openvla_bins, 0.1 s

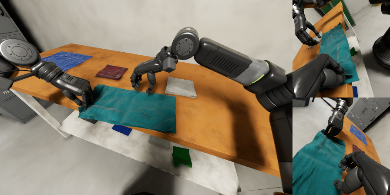R -17 -39 423, -12 70 70, -93 -33 17, 36, tips 15 21 124, 21 72 125, 4 72 125, -12 73 122, -28 74 109. L -252 33 411, -4 73 69, -100 -1 -5, 0, tips 15 -43 124, 22 -52 126, 3 -47 126, -12 -47 121, -27 -49 110. Head -10 30. Camera 1213, 4 -73 -69

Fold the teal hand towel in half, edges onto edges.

128 128 128 128 128 128 97 128 128 128 128 128 128 128 128 128 128 128 128 128 128 128 127 127 128 128 128 128 0 128 132 130 128 125 129 128 125 129 128 126 128 128 126 128 128 128
